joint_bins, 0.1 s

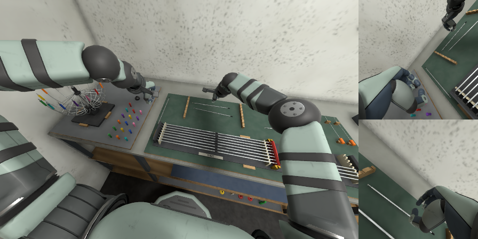R joints 107 4 54 54 47 -5 -23, 692 -71 60, 0 13 -99, 99 -12 -1, 2, tips 15 29 91, 15 51 92, 6 36 62, -8 34 55. L joints 158 40 43 122 56 -6 -15, 474 210 204, 0 0 -100, -100 0 0, 2, tips 14 -29 91, 15 -51 92, 5 -37 62, -8 -34 55. Torso joints 590. Base. Head 12 52. Camera 128 17 556, 60 13 -79, 21 -98 0

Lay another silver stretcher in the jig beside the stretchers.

127 128 128 129 127 129 129 9 128 128 128 128 128 128 128 128 128 128 128 128 128 128 128 128 128 128 128 8 128 128 128 128 128 128 128 128 128 128 128 128 128 128 128 128 128 128
